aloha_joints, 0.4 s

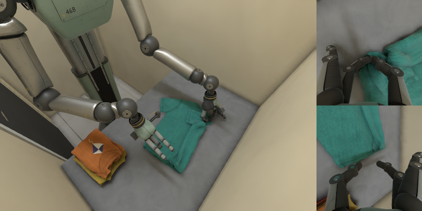R joints 9 14 -24 100 -28 -71 61, 572 -104 122, 49 10 -87, 87 -10 48, 34, tips 0 -27 145, 23 100 131, 0 25 146, -23 100 132. L joints 27 -8 22 56 1 -63 44, 678 236 20, 35 -16 -92, -44 -90 -1, 0, tips 0 14 144, 23 -85 143, 0 -1 145, -23 -87 141. Torso joints 907. Base. Camera 757 -273 785, -39 41 -82, 74 67 -2
[0.475, -0.133, 0.377, 0.981, 0.020, -1.095, 0.770, 0.00, 0.000, 0.014, 0.144, 0.023, -0.085, 0.143, 0.000, -0.001, 0.145, -0.023, -0.087, 0.141, 0.164, 0.243, -0.427, 1.740, -0.488, -1.239, 1.058, 0.27, 0.000, -0.027, 0.145, 0.023, 0.100, 0.131, 0.000, 0.025, 0.146, -0.023, 0.100, 0.132, 0.907, 0.000, 0.000, 0.000]

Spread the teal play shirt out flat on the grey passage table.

[0.463, -0.132, 0.366, 0.999, 0.037, -1.096, 0.776, 0.00, 0.000, 0.002, 0.140, 0.023, -0.089, 0.140, 0.000, 0.015, 0.136, -0.023, -0.087, 0.141, 0.165, 0.242, -0.427, 1.740, -0.489, -1.240, 1.058, 0.27, 0.000, -0.026, 0.145, 0.023, 0.104, 0.128, 0.000, 0.025, 0.147, -0.023, 0.103, 0.129, 0.907, 0.000, 0.000, 0.000]
